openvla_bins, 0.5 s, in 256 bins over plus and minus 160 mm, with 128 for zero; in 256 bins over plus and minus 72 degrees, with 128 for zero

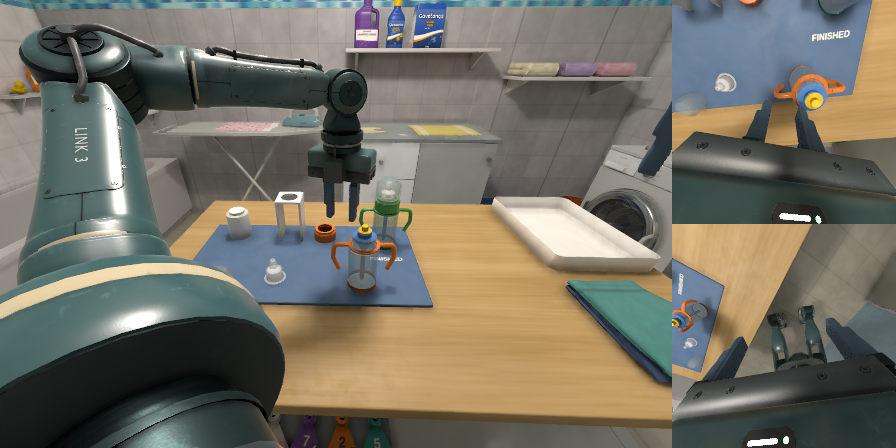R 293 -29 173, 0 86 52, 66 39 -64, 110. L 11 -22 513, 0 86 51, 94 18 -30, 34. Base. Head 49 31. Camera 432, 0 -86 -51

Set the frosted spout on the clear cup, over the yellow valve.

128 128 128 128 128 128 255 59 165 156 128 115 120 79 128 128 128 128 128
